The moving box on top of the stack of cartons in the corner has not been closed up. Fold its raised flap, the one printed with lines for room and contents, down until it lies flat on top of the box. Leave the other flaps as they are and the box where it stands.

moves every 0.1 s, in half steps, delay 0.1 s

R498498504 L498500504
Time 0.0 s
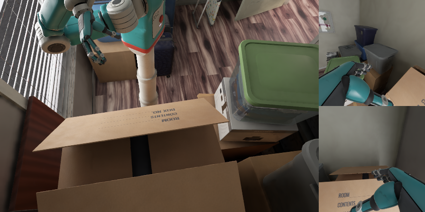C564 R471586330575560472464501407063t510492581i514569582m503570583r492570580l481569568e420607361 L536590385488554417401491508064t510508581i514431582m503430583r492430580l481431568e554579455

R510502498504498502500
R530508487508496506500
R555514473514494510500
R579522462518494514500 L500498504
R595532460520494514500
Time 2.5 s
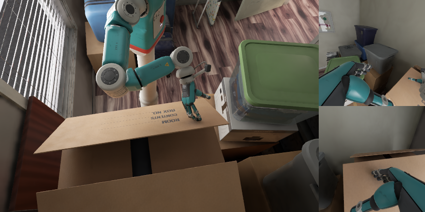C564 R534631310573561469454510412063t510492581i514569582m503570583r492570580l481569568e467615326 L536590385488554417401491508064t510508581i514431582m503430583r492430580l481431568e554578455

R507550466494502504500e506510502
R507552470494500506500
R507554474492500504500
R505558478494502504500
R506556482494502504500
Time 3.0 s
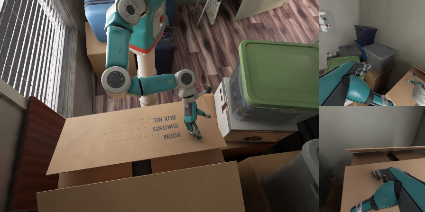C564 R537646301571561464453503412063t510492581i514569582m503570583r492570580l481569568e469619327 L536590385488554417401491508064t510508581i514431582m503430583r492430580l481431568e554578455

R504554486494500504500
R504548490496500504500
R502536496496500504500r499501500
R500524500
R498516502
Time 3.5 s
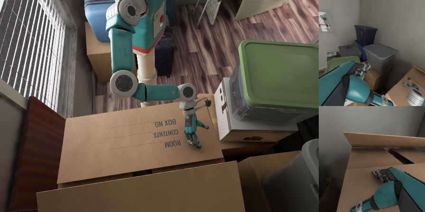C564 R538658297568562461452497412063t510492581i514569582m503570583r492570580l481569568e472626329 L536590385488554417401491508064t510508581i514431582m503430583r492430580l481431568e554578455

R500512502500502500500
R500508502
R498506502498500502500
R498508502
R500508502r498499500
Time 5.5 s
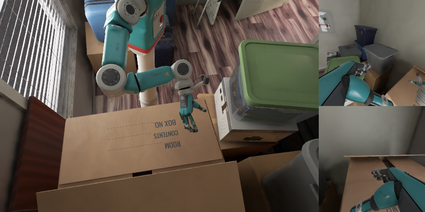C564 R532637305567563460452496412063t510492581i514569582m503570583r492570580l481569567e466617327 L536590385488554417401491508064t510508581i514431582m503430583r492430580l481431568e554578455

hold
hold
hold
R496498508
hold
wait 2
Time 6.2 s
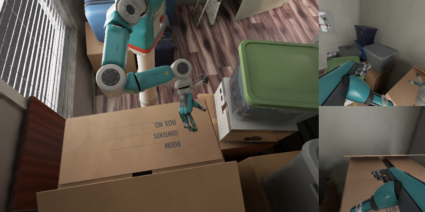C564 R532637305567563460452496412063t510492581i514569582m503570583r492570580l481569567e466617327 L536590385488554417401491508064t510508581i514431582m503430583r492430580l481431568e554578455

hold
hold
hold
hold
hold
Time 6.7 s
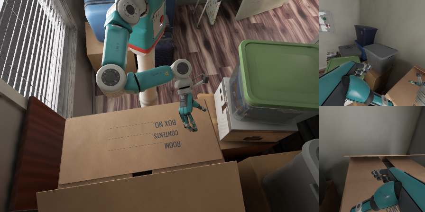C564 R532637305567563460452496412063t510492581i514569582m503570583r492570580l481569567e466617327 L536590385488554417401491508064t510508581i514431582m503430583r492430580l481431568e554578455

hold
hold
hold
hold
hold
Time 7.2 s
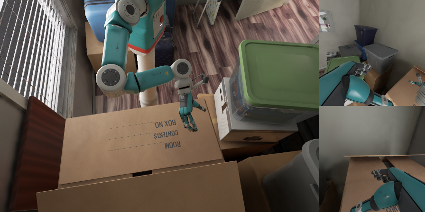C564 R532637305567563460452496412063t510492581i514569582m503570583r492570580l481569567e466617327 L536590385488554417401491508064t510508581i514431582m503430583r492430580l481431568e554578455

done
